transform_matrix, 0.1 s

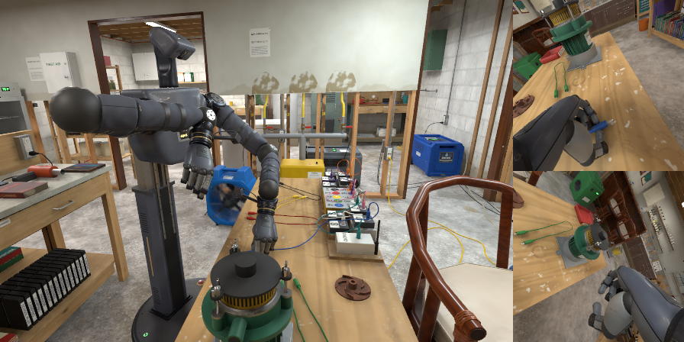R 396 -291 252, -22 -26 -94, 75 -66 0, 7, tips 18 31 107, 18 64 108, 7 43 74, -10 40 66, -21 39 60. L 463 -123 -4, -23 -15 -96, -57 82 0, 5, tips 18 -33 106, 18 -61 108, 6 -44 74, -10 -40 66, -21 -39 59. Base. Camera 873 -814 532, -47 83 -30, 88 48 -3
right matrix: 0.620 0.751 -0.225 0.396 0.707 -0.660 -0.256 -0.291 -0.340 0.000 -0.940 0.252; gripper: 0.007; thumb: 0.018 0.031 0.107; index: 0.018 0.064 0.108; middle: 0.007 0.043 0.074; ring: -0.010 0.040 0.066; little: -0.021 0.039 0.060
left matrix: -0.791 -0.569 -0.225 0.463 -0.548 0.823 -0.152 -0.123 0.272 0.003 -0.962 -0.004; gripper: 0.005; thumb: 0.018 -0.033 0.106; index: 0.018 -0.061 0.108; middle: 0.006 -0.044 0.074; ring: -0.010 -0.040 0.066; little: -0.021 -0.039 0.059
base: 0.000 0.000 0.000

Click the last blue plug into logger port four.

right thumb: 0.018 0.030 0.106; index: 0.017 0.064 0.108; middle: 0.007 0.043 0.075; little: -0.021 0.039 0.059
left matrix: -0.790 -0.569 -0.227 0.463 -0.549 0.822 -0.151 -0.122 0.272 0.005 -0.962 -0.006; gripper: 0.001; index: 0.019 -0.056 0.108
